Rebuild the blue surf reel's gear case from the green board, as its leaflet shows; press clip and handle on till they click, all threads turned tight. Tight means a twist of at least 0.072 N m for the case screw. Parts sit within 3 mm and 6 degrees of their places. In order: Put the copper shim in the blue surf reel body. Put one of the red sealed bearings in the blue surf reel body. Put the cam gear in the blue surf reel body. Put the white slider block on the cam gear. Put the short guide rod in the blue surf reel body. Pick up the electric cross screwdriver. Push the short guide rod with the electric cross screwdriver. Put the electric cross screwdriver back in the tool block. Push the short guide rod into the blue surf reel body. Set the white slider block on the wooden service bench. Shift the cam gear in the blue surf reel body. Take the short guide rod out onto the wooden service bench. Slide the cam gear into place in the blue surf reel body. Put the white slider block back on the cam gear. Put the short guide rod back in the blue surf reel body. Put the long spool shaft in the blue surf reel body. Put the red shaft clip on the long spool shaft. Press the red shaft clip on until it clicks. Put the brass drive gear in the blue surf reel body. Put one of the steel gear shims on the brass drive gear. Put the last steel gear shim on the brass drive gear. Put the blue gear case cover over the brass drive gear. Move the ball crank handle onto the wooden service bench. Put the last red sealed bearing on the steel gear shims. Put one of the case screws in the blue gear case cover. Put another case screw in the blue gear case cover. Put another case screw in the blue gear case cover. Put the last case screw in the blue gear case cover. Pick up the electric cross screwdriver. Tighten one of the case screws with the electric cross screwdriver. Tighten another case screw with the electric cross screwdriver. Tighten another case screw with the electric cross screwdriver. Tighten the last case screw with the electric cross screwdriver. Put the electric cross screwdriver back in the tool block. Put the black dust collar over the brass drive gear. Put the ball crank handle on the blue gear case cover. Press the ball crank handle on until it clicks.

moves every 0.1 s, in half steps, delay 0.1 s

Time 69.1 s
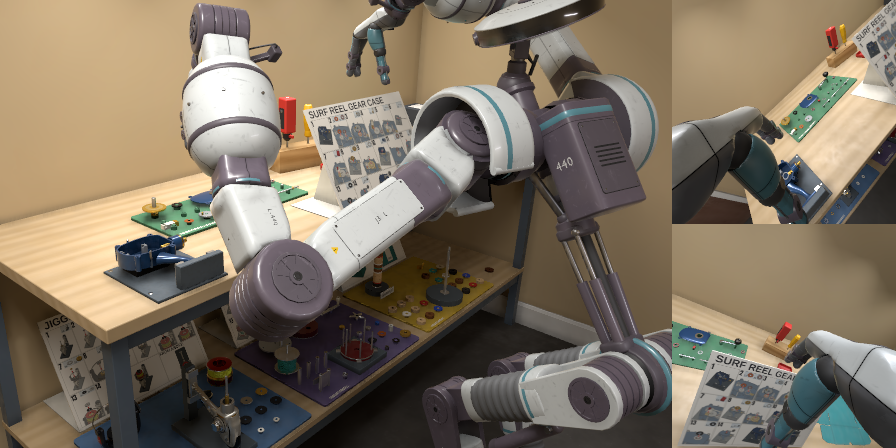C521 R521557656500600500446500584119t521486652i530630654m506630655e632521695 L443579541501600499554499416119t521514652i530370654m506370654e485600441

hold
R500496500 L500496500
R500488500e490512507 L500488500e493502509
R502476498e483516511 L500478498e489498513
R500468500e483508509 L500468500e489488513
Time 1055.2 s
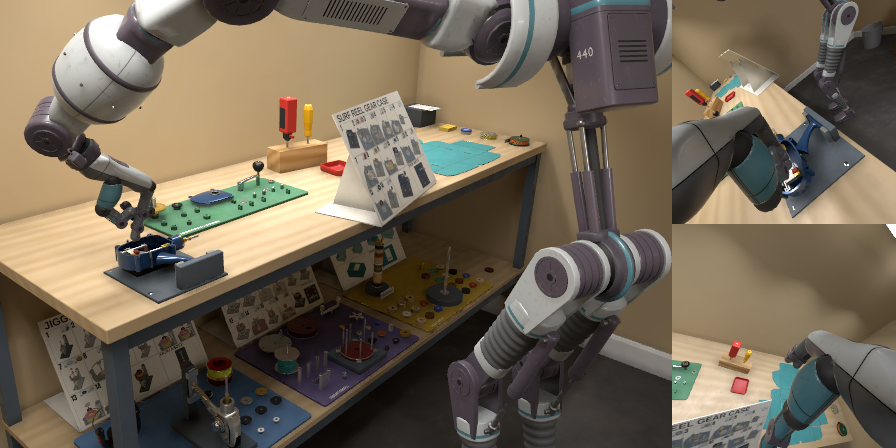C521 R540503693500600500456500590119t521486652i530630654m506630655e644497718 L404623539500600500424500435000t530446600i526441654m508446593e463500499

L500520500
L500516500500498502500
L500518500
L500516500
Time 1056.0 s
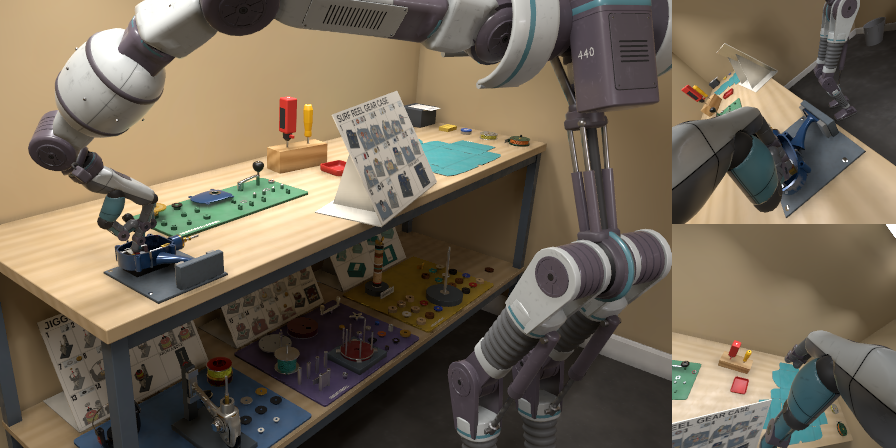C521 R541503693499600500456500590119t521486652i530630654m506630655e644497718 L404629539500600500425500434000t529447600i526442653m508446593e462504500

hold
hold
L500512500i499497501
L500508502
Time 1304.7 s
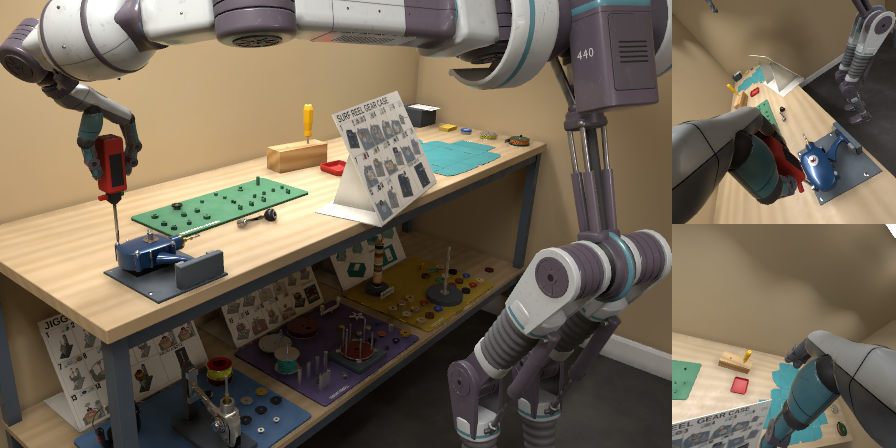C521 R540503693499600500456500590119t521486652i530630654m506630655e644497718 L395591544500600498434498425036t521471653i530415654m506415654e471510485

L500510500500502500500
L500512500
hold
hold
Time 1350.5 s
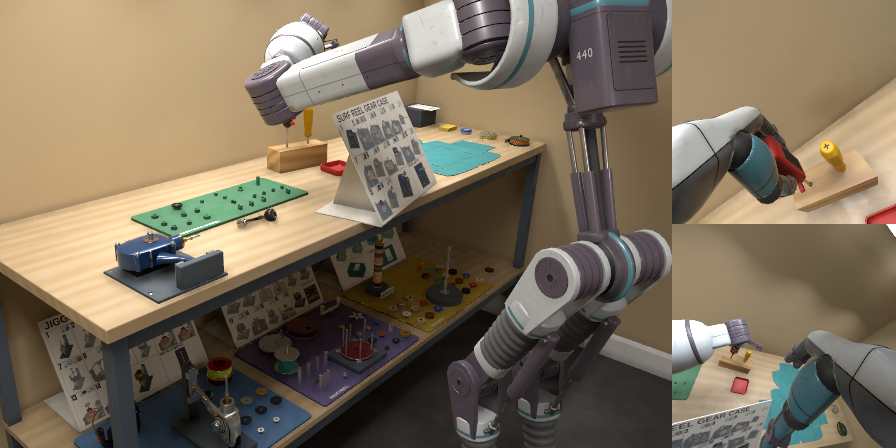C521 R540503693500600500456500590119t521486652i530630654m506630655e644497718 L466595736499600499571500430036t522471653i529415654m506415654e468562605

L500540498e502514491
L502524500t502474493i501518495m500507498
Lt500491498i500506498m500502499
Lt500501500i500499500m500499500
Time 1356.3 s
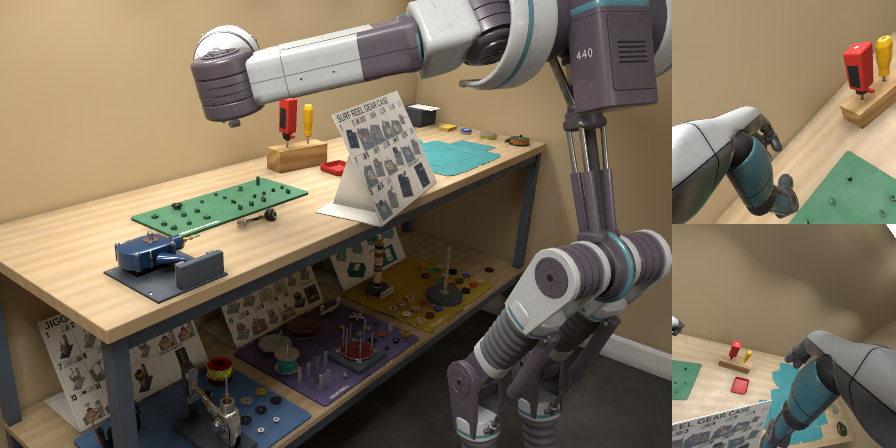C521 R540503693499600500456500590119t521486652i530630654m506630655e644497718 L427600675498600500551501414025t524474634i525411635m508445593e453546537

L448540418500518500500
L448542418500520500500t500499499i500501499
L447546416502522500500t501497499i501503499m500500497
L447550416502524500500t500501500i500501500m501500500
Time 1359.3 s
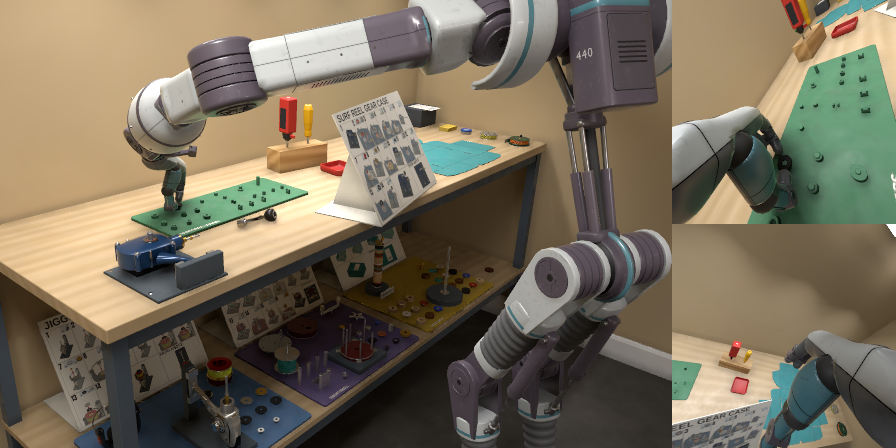C521 R540503693500600500456500590119t521486652i530630654m506630655e644497718 L402642631500600503501503400016t524467633i525416635m508445593e456541519

Lt500499500i501505500
Lt500498500i501505500
Lt500497500i500505500
Lt500497500i500505500
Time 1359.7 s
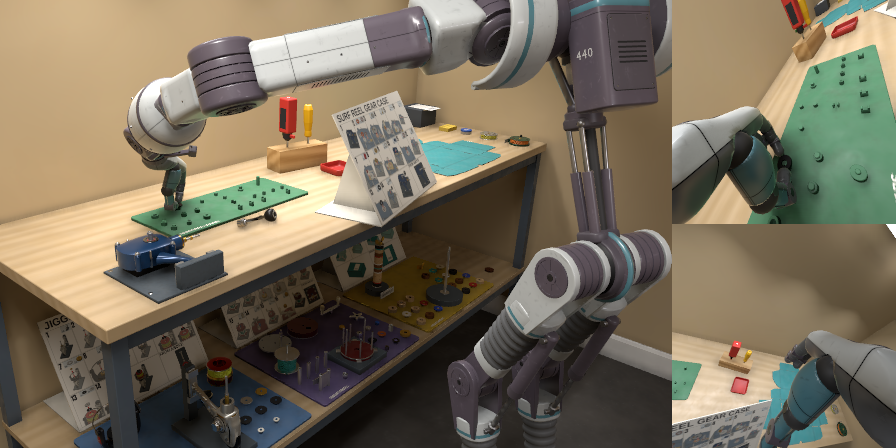C521 R540503693500600500456500590119t521486652i530630654m506630655e644497718 L402642631500600503501503400011t524465633i526422635m508445593e456541519

Lt500499500i500502500
Lt500499499i500502499m500500499
Lt500497498i501504498m500500496
Lt500495498i501505497
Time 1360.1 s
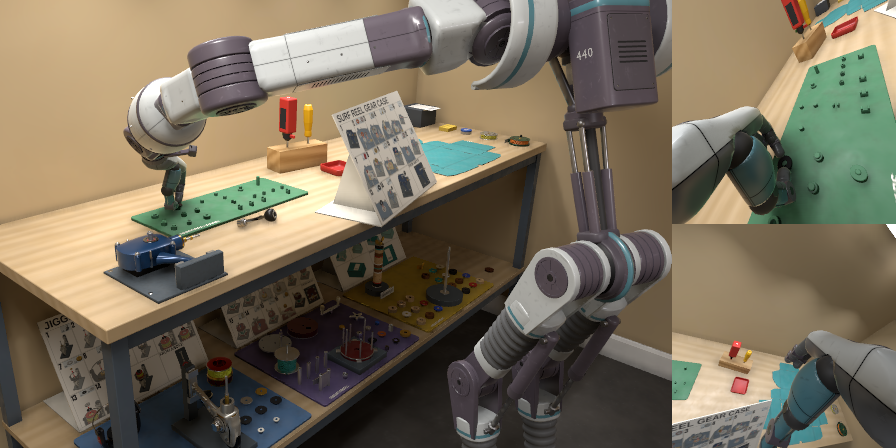C521 R540503693500600500456500590119t521486652i530630654m506630655e644497718 L402642631500600503501503400010t524465634i526424636m508445593e456541519

L500494500m500500496
L500488500t500493498i501507497m500500496
L500478500m500500496
L500472500m500500496
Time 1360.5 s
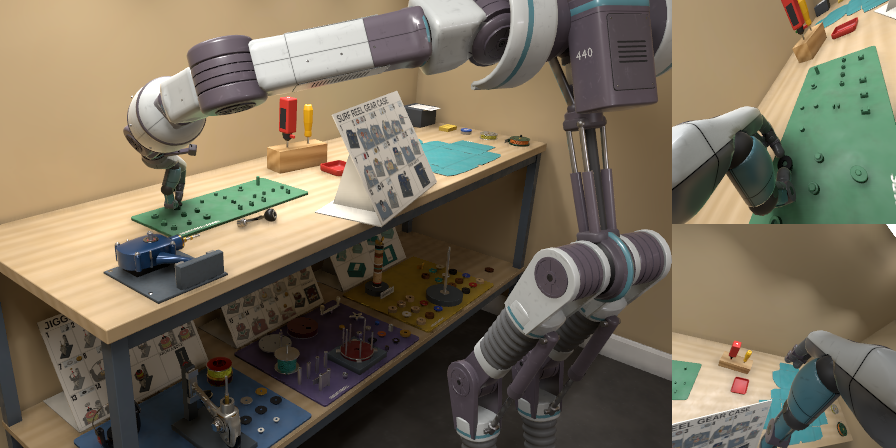C521 R540503693500600500456500590119t521486652i530630654m506630655e644497718 L402641631500600503501503400010t524465634i526424635m508445588e456541518

L500466500
L500466500m500500496
L500476500
L500490500t501493497m500500496
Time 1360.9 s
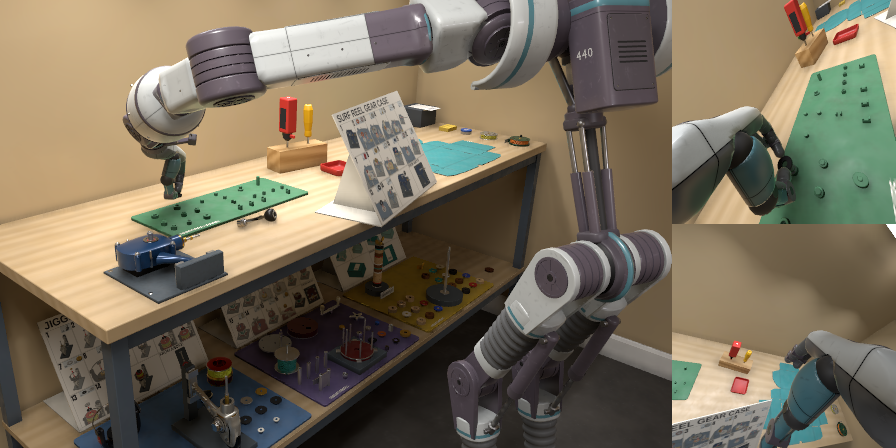C521 R540503693500600500456500590119t521486652i530630654m506630655e644497718 L402634631500600503501503400010t524465634i526424636m508445584e456537517

L500498500
Lm500499497
hold
hold
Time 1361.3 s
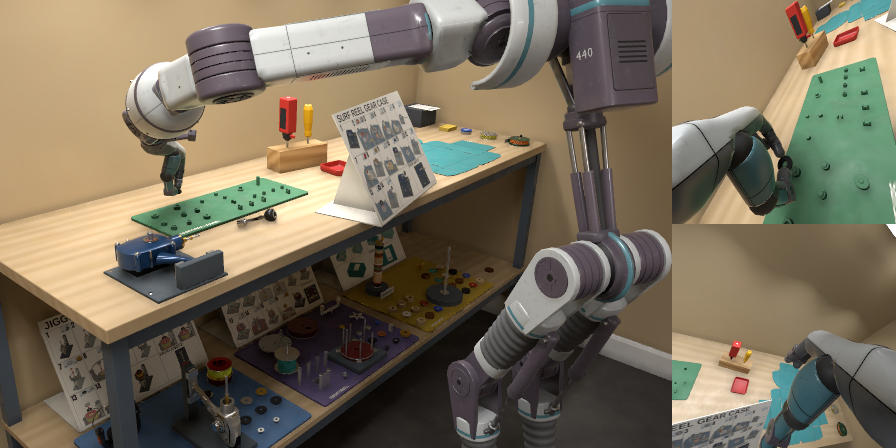C521 R540503693500600500456500590119t521486652i530630654m506630655e644497718 L402633631500600503501503400010t524465634i526424636m508445580e456536516

L531490502
L564476502
L587466496
L595462488
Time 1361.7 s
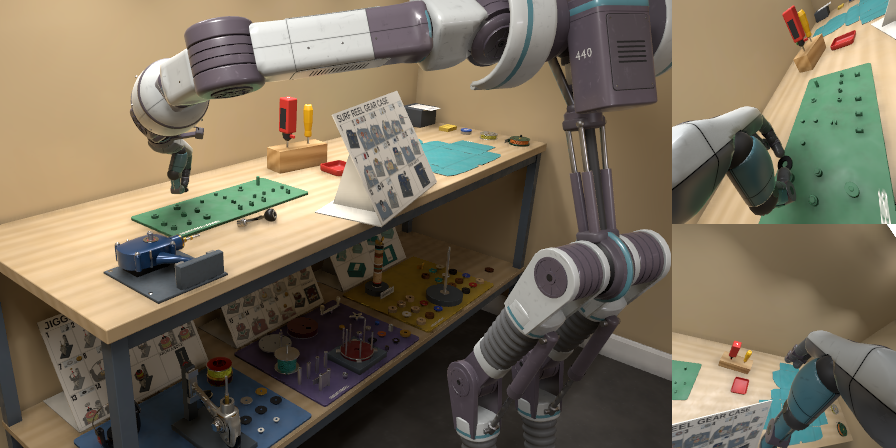C521 R540503693500600500456500590119t521486652i530630654m506630655e644497718 L408631631500600503501503400010t524465634i526424636m508444578e456531514

L599464475
L597464463
L590466450500502498500
L582468439e528406464
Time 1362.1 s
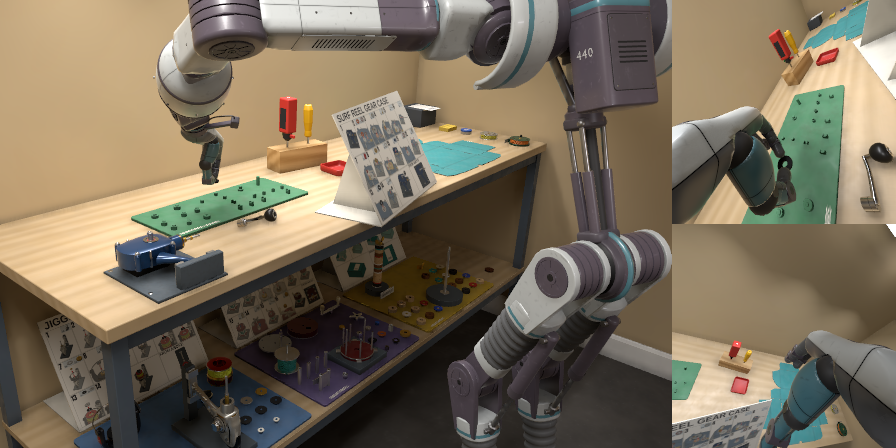C521 R540503693500600500456500590119t521486652i530630654m506630655e644497718 L429622626499600503501503400010t524465634i526424636m508444578e459513505

L572472429
L562476419
L548480409
L536484403
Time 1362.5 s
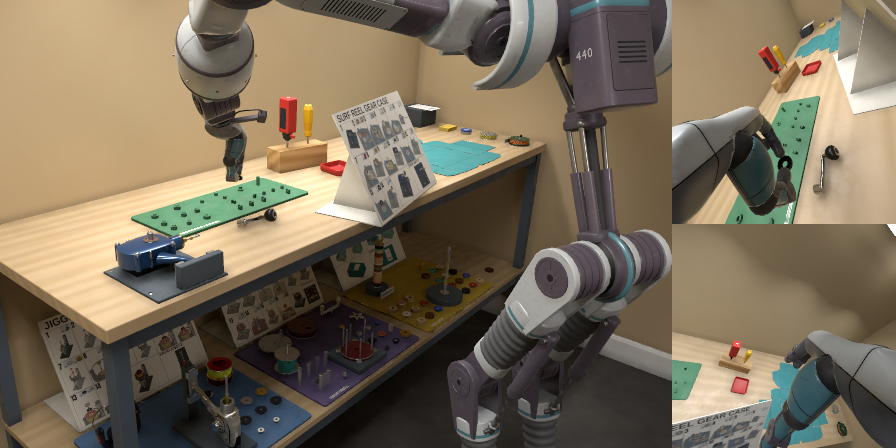C521 R540503693500600500456500590119t521486652i530630654m506630655e644497718 L445616611499600503501503400010t524465634i526424636m508444578e466493498

L522488400e556472430
L509492400
L495496401
L483500399
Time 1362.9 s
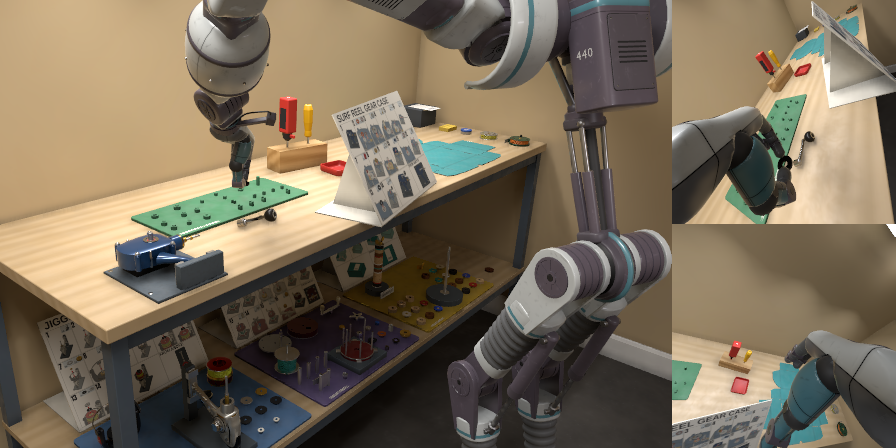C521 R540503693499600500456500590119t521486652i530630654m506630655e644497718 L450613590499600503501503400010t524465634i526424636m508444578e478485483

L468504398498500498500
L455508403
L442514411
L430516420e516530477
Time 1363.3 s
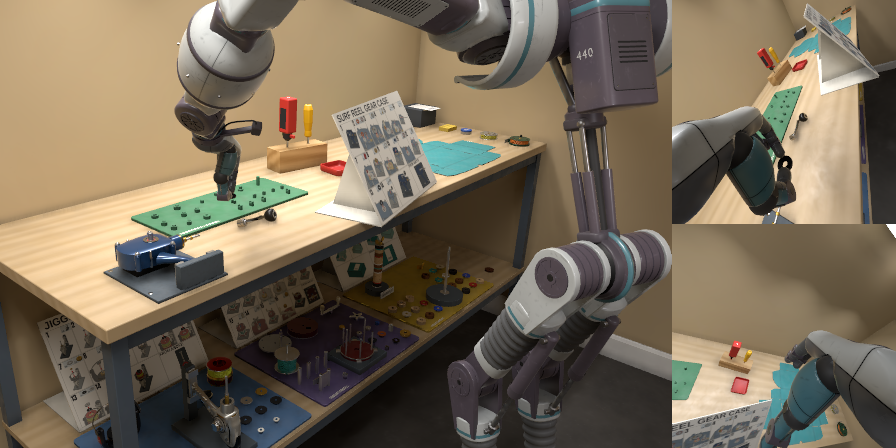C521 R540503693499600500456500590119t521486652i530630654m506630655e645497718 L445613569500600503500503400010t524465634i526424636m508444578e491490468

L418518432e497532494
L410522444
L404524455
L400524466
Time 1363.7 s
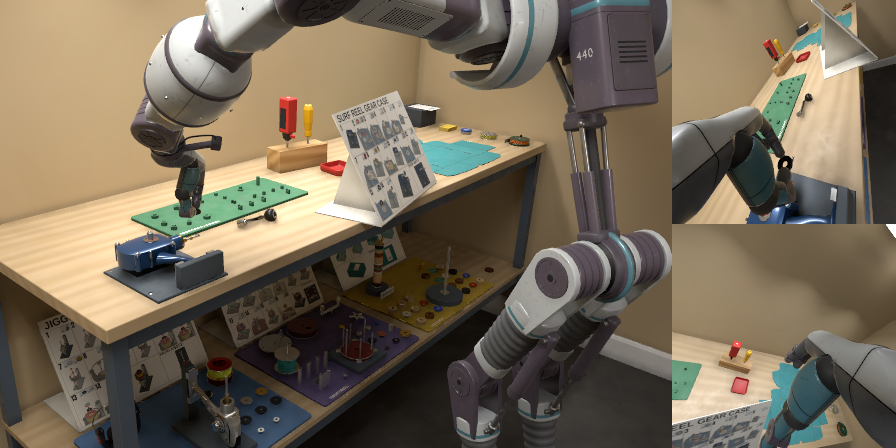C521 R540503693499600500456500590119t521486652i530630654m506630655e644497718 L428617554500600503500503400010t524465634i526424636m508444578e491499465

L419520479
L449512491
L475506497
hold
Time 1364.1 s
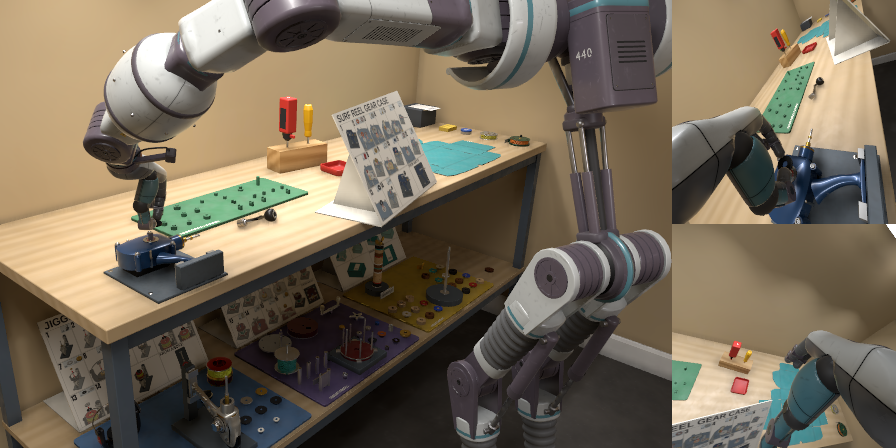C521 R540503693500600500456500590119t521486652i530630654m506630655e644497718 L411621549501600503500503400010t524465634i526424636m508444578e485507469

L498500500
hold
hold
hold
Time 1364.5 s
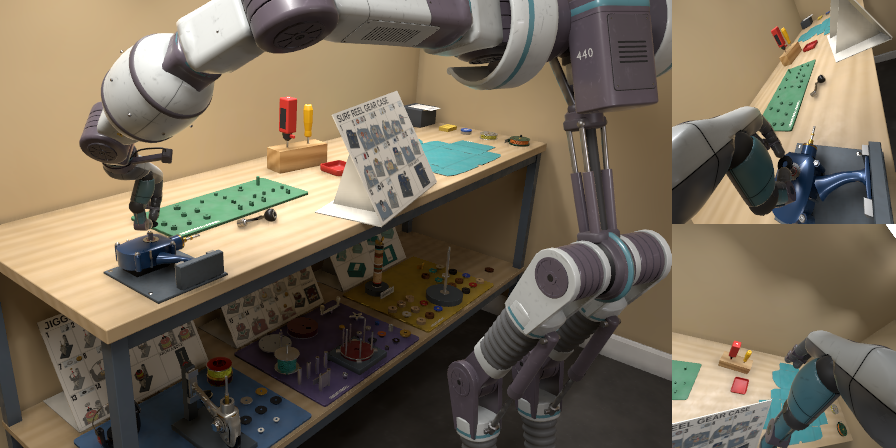C521 R540503693500600500456500590119t521486652i530630654m506630655e644497718 L409622549500600503500503400010t524465634i526424636m508444578e484507470

hold
L498508500
L496516501
L496516503
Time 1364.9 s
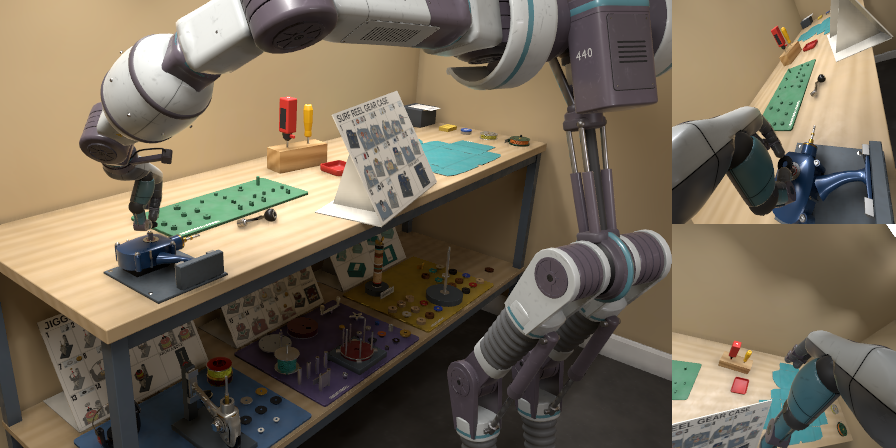C521 R540503693500600500456500590119t521486652i530630654m506630655e644497718 L409622549500600502500502400010t524465634i526424636m508444578e484507470

L498512500
L500510500
L500510500
hold
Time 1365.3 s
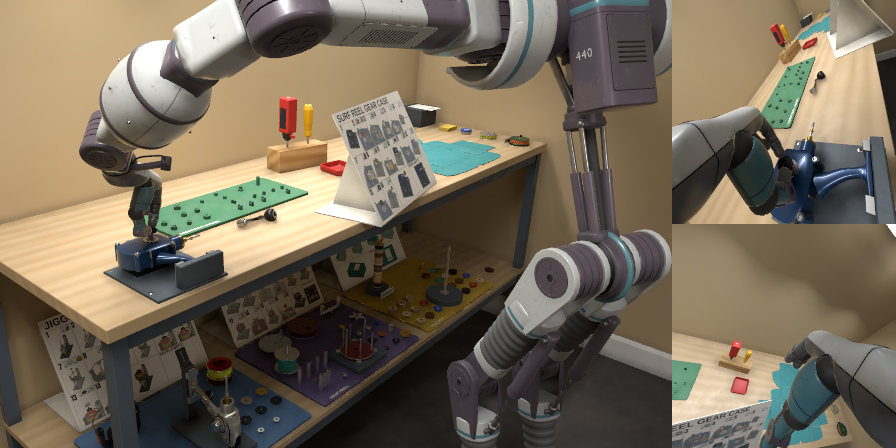C521 R540503693500600500456500590119t521486652i530630654m506630655e644497718 L409625549500600503500503400010t524465634i526424636m508444578e483509471

hold
hold
L500506500e503510495
L500510500e505520493
